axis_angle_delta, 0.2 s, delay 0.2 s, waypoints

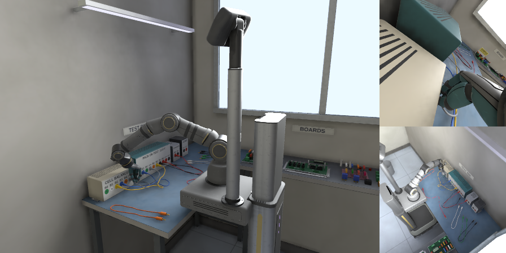R 533 89 50, 9 3 -100, -26 -96 -6, 0, tips 11 33 104, 19 45 106, 3 43 106. Base. Camera -379 997 625, 51 -83 -22, -86 -51 -2

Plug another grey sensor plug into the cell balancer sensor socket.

position: 0.0 -0.1 0.0; rotation: 0.16 -0.95 0.27 0.7; thumb: 0.4 1.6 -0.6; index: -0.2 -1.3 -0.6; middle: 0.1 -0.9 -0.4
base: 0.0 0.0 0.0
